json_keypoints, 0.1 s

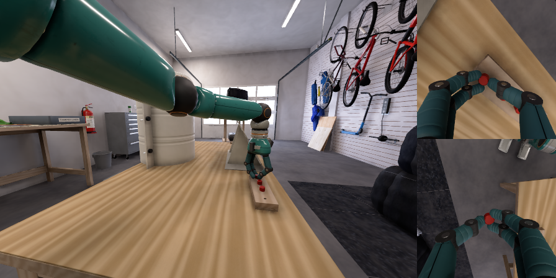R 471 -154 821, 1 1 -100, -36 93 0, 4, tips 0 -10 145, 12 13 146, -12 8 146. L 682 181 656, 1 -1 -100, -42 -91 1, 6, tips 0 10 140, 12 -16 144, -12 -10 143. Base. Head 34 9. Camera 162 52 876, 82 56 -16, 56 -83 0
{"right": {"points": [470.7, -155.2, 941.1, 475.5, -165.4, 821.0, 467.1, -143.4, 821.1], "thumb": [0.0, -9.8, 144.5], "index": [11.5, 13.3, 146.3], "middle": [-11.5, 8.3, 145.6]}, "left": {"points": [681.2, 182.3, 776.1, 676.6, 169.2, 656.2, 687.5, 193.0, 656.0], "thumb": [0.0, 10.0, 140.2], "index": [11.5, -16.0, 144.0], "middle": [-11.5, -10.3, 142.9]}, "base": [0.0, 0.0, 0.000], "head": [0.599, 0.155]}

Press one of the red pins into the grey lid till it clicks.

{"right": {"points": [470.6, -155.2, 941.2, 474.8, -163.8, 821.2, 467.6, -145.2, 821.3], "thumb": [0.0, 8.8, 135.1], "index": [11.5, -8.6, 135.4], "middle": [-11.5, -2.0, 141.2]}, "left": {"points": [681.1, 182.4, 776.6, 672.9, 161.2, 656.7, 691.2, 201.1, 656.4], "thumb": [0.0, 23.8, 146.0], "index": [11.5, -21.8, 146.7], "middle": [-11.5, -22.0, 146.8]}, "base": [-0.1, 0.1, 0.000], "head": [0.598, 0.155]}
